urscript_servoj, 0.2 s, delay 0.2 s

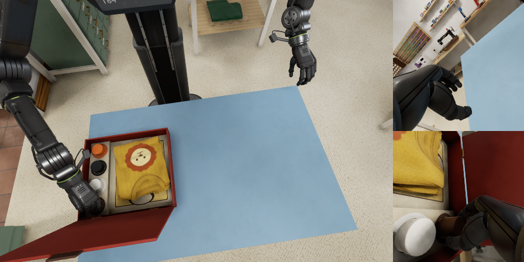R joints 33 41 -56 79 34 -33 -13, 584 -242 852, 30 -29 -91, 69 72 0, 23, tips 12 15 104, 13 63 105, 5 37 53, -8 36 47, -18 35 43. L joints 64 113 -131 115 -71 -30 153, 237 509 925, 25 6 -97, -95 -19 -26, 40, tips 12 -13 104, 18 -66 105, 3 -66 105, -10 -66 102, -23 -68 92. Torso joints 850. Base. Camera 666 118 1529, -40 1 -91, 11 99 -4
servoj([0.5846, 0.7073, -0.9780, 1.3782, 0.6016, -0.5810, -0.2248]) # right
rq_move(184) # right
set_thumb([0.012, 0.015, 0.104]) # right
set_index([0.013, 0.063, 0.105]) # right
set_middle([0.005, 0.037, 0.053]) # right
set_ring([-0.008, 0.036, 0.047]) # right
set_little([-0.018, 0.035, 0.043]) # right
servoj([1.1100, 1.9656, -2.2926, 2.0115, -1.2322, -0.5237, 2.6727]) # left
rq_move(128) # left
set_thumb([0.012, -0.013, 0.104]) # left
set_index([0.018, -0.066, 0.105]) # left
set_middle([0.003, -0.066, 0.105]) # left
set_ring([-0.010, -0.066, 0.102]) # left
set_little([-0.023, -0.068, 0.092]) # left
set_torso([0.850])
set_base([0.000, 0.000, 0.0000])

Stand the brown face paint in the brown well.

servoj([0.5812, 0.6969, -0.9811, 1.3563, 0.5992, -0.5652, -0.2299]) # right
rq_move(231) # right
set_thumb([0.014, 0.028, 0.102]) # right
set_index([0.014, 0.048, 0.103]) # right
set_middle([0.005, 0.037, 0.052]) # right
set_ring([-0.008, 0.035, 0.048]) # right
set_thumb([0.012, -0.012, 0.105]) # left
set_middle([0.003, -0.067, 0.105]) # left
set_ring([-0.011, -0.066, 0.103]) # left
set_base([0.000, 0.000, -0.0003])
